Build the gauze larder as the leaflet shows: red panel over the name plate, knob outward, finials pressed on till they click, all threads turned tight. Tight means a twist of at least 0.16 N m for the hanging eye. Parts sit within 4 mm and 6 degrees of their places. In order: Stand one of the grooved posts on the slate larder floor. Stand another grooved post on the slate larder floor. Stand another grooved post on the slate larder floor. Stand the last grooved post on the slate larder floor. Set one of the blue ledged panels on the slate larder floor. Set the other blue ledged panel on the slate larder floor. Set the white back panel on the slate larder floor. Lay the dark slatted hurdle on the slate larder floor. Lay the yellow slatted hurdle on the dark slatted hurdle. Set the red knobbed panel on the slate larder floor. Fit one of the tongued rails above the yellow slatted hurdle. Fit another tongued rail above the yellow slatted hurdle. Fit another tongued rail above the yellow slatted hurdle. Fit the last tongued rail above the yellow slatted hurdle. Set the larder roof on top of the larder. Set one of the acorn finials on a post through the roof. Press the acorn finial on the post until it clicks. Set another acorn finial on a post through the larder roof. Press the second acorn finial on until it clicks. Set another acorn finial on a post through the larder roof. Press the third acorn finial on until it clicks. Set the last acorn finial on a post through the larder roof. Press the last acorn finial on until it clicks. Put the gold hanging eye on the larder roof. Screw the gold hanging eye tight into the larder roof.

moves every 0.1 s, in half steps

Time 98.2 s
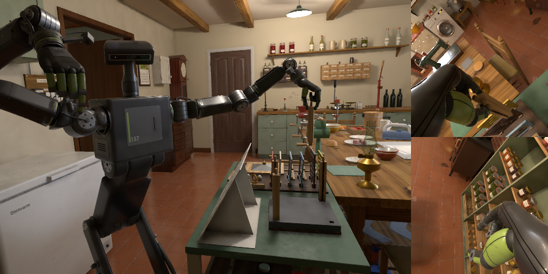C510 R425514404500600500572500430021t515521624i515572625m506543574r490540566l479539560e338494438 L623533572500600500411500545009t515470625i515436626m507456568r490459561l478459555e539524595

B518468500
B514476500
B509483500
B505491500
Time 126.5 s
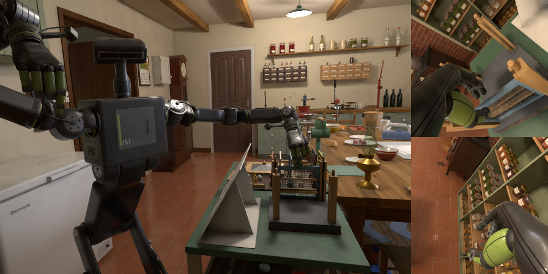C510 R422514391500600500572500430022t515521624i515572625m506543574r490540566l479539560e335494425 L593586528520598493521503598023t515472625i523435626m506434625r490460566l478461560e529543594

L506452535503478506500
L511472565502460513500
L518494593502442517500
L523506610501432519500
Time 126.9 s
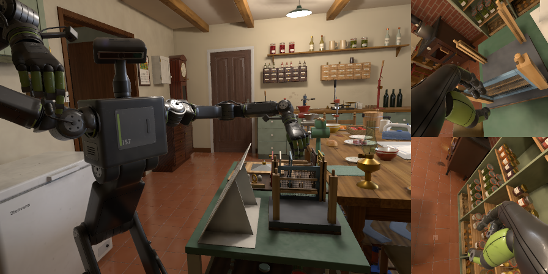C510 R422514391500600500572500430022t515521624i515572625m506543574r490540566l479539560e335494425 L596582543511599500487501599023t515472625i523435626m506434625r490460566l478461560e525537601

L525508615500428521500
L525508615498428521500
L525510615493430521500
L524510617491428518500
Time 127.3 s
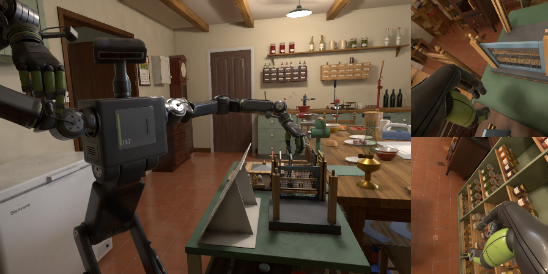C510 R422514391500600500572500430022t515521624i515572625m506543574r490540566l479539560e335494425 L601584568495600498439498579023t515472625i523435626m506434625r490460566l478461560e519529608

L524508617489428517500
L522508616487430516500
L522508609486434513500
L517506593488444510500
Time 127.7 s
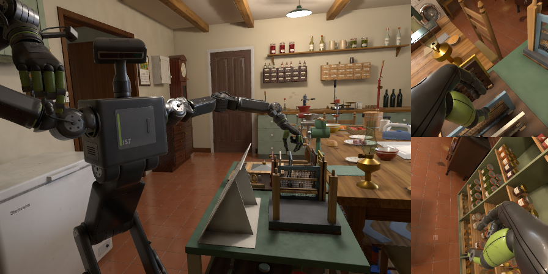C510 R422514392500600500572500430022t515521624i515572625m506543574r490540566l479539560e335494425 L606587592488598483408495540023t515472625i523435626m506434625r490460566l478461560e517525610

L512504567490458506500
L507502542495474504500
L501500516499490502500
hold
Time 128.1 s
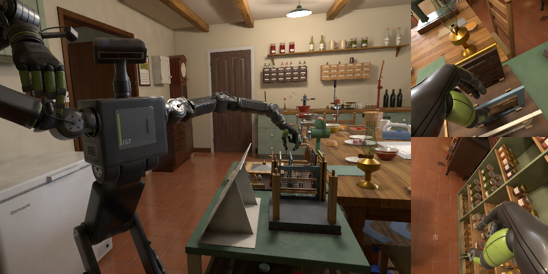C510 R422514392500600500572500430022t515521624i515572625m506543574r490540566l479539560e335494425 L607587600488597478403494524023t515472625i523435626m506434625r490460566l478461560e517525610

hold
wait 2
L499498497
L500500496
hold
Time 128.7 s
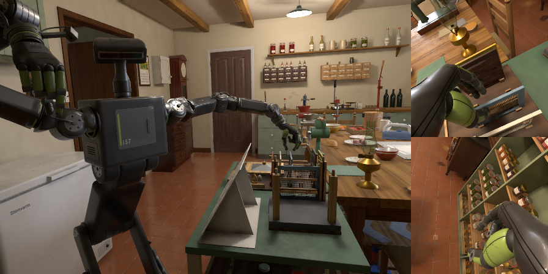C510 R422514392500600500572500430022t515521624i515572625m506543574r490540566l479539560e335494425 L607588599488597478403494525023t515472625i523435626m506434625r490460566l478461560e517525610

hold
hold
L500516500
L502536501498500499500
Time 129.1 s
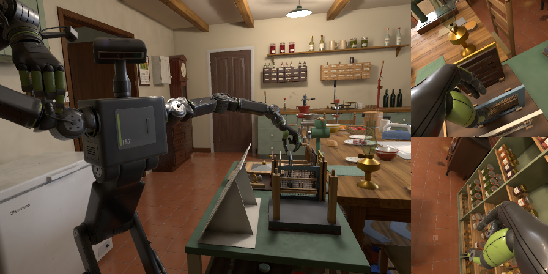C510 R422514392500600500572500430022t515521624i515572625m506543574r490540566l479539560e335494425 L607590599488597478403494525023t515472625i523435626m506434625r490460566l478461560e517526610

L502544501
L500538500
L498522499
hold
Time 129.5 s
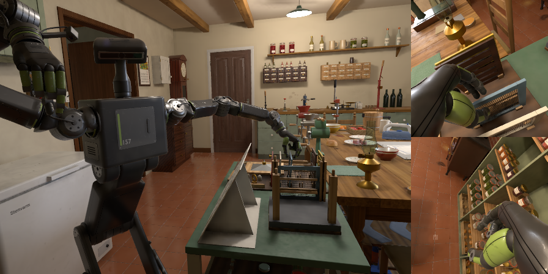C510 R422514392500600500572500430022t515521624i515572625m506543574r490540566l479539560e335494425 L608597599489597477403495525023t515472625i523435626m506434625r490460566l478461560e519530608

hold
hold
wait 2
Lt500494500i500506500m500505500
hold
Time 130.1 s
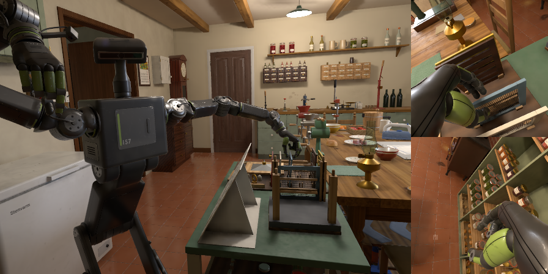C510 R422514392500600500572500430022t515521624i515572625m506543574r490540566l479539560e335494425 L608597600489597477403495525022t515472625i523435626m506434625r490460566l478461560e519529608

Lt500494500i500507500m500506500
Lt500494500i500507500m500506500
Lt500495500i500507500m500506500
Lt500494500i500507500m500506500
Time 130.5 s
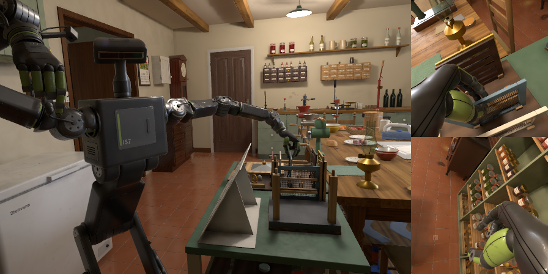C510 R422514392500600500572500430022t515521624i515572625m506543574r490540566l479539560e335494425 L608597599489597477403495525005t515463625i524444626m506443626r490460566l478461560e519530608

Lt500499499i500502499m500506499
Lt501496498i500504498m500501499
Lt501491497i499506497m500502498r500500499l501500499
Lt502484495i499504498m500502498r500500497l501500497
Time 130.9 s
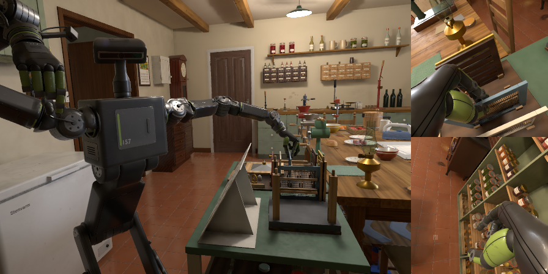C510 R422514392500600500572500430022t515521624i515572625m506543574r490540566l479539560e335494425 L608597600489597477403495525003t515465625i524449626m506446625r490460566l479461560e519529608

Lt502483495i499504498m500504498
Lt502484495i499504498r500500497l501500497
Lt502485496i499504498r500500497l501500497
Li499504498
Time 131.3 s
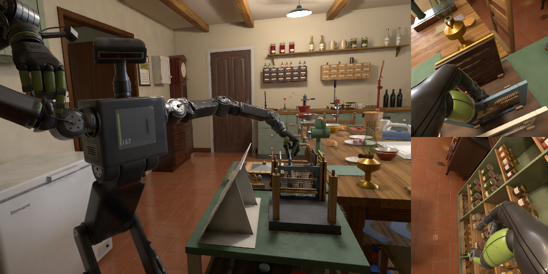C510 R422514392500600500572500430022t515521624i515572625m506543574r490540566l479539560e335494425 L608597600489597477403495525001t515464625i524448626m507447624r490460562l479461556e519529608

Lt502485495i499504498r500500497l500500498
Li499504498r500499497l500500498
hold
Li499504498r500499498l500499498
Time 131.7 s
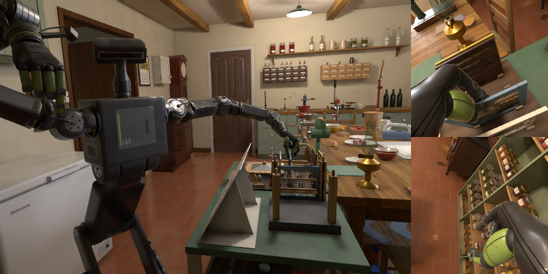C510 R422514392500600500572500430022t515521624i515572625m506543574r490540566l479539560e335494425 L608597600489597477403495525001t515464625i524448626m507447624r490459558l479461553e519529608

L498498499
Re501500498 Le499510502
Li499504498r499499499l500499499
hold
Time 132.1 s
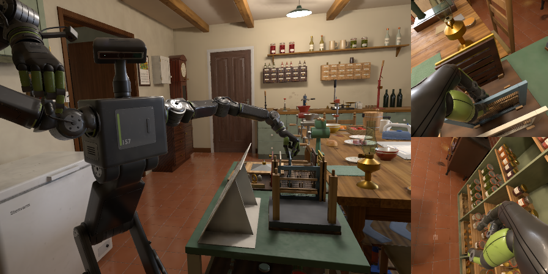C510 R422514391500600500572500430022t515521624i515572625m506543574r490540566l479539560e335494425 L608597599489597477403495525001t515464625i524448626m507447624r490459557l478459552e519530609

L498500499
Li499504498r500499499l500499499
Le500504500
hold
Re498500499 L498486499e495506504
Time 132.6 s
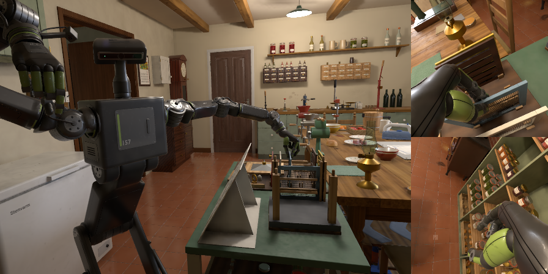C510 R422514391500600500572500430022t515521624i515572625m506543574r490540566l479539560e335494425 L608597599489597477403495525001t515464625i524448626m507447624r490458556l478458551e518531609

L498464499e492500507
L499440497e487496511
L496428498e490496510
L496410498e491494509
